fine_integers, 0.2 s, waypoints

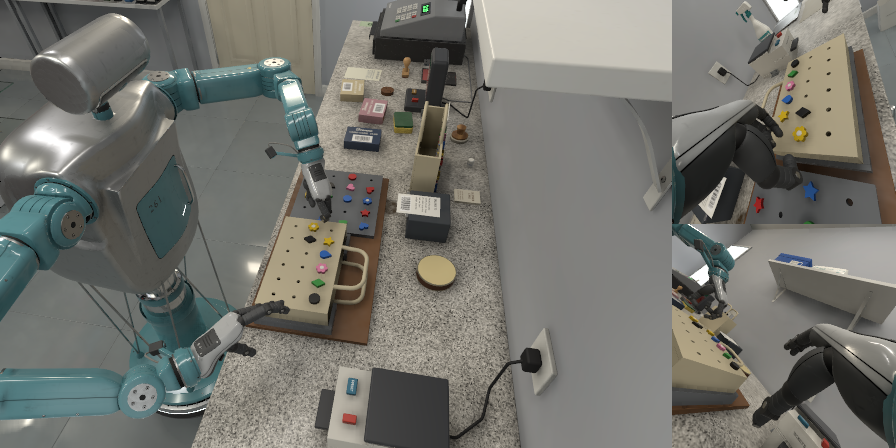R 489 -316 154, 58 52 -63, 45 45 77, 96, tips 15 -12 123, 21 106 124, 4 106 125. L 515 52 108, -2 2 -100, -62 78 3, 20, tips 17 -23 107, 16 -74 111, 7 -43 74. Base. Camera 688 -697 859, -12 69 -72, 99 17 0
48936,-31611,15436,10016,23456,10953,9600,1503,-1201,12308,2122,10564,12425,404,10634,12532,51485,5197,10797,10348,-29525,-366,2050,1651,-2332,10659,1593,-7448,11068,653,-4314,7376,0,0,0

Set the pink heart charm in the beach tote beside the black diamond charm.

48962,-31610,15394,10028,23458,10948,9600,1500,-1198,12309,2123,10560,12426,403,10630,12534,53042,10473,10485,12163,-28897,-410,1845,1648,-2352,10660,1657,-7027,10767,652,-4316,7388,10,10,0
